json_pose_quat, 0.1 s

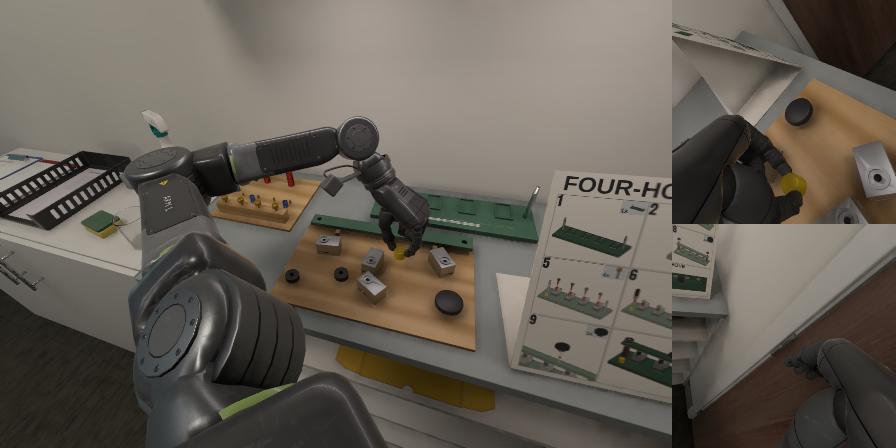R 347 -363 312, 0 0 -100, 100 0 0, 96, tips 15 -12 123, 21 106 124, 4 106 125, -13 107 122, -28 104 102. L 340 382 72, 0 0 -100, -47 89 0, 7, tips 15 -31 124, 15 -62 125, 6 -44 63, -10 -41 57, -22 -41 51. Base. Head 62 39. Camera 71 76 492, 31 69 -66, 88 -47 -7
{"right": {"position": [0.347, -0.363, 0.312], "rotation": [0.000, -0.707, -0.707, -0.001], "gripper": 0.096, "thumb": [0.015, -0.012, 0.123], "index": [0.021, 0.106, 0.124], "middle": [0.004, 0.106, 0.125], "ring": [-0.013, 0.107, 0.122], "little": [-0.028, 0.104, 0.102]}, "left": {"position": [0.340, 0.382, 0.072], "rotation": [0.000, 0.240, -0.971, 0.002], "gripper": 0.007, "thumb": [0.015, -0.031, 0.124], "index": [0.015, -0.062, 0.125], "middle": [0.006, -0.044, 0.063], "ring": [-0.010, -0.041, 0.057], "little": [-0.022, -0.041, 0.051]}, "base": [0.000, 0.000, 0.000], "head": [1.085, 0.684]}

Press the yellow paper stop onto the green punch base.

{"left": {"position": [0.364, 0.429, 0.073], "rotation": [0.000, 0.239, -0.971, 0.000], "gripper": 0.000, "thumb": [0.016, -0.043, 0.121], "index": [0.017, -0.049, 0.121], "middle": [0.007, -0.045, 0.062], "ring": [-0.010, -0.042, 0.056], "little": [-0.022, -0.042, 0.050]}, "head": [1.082, 0.683]}
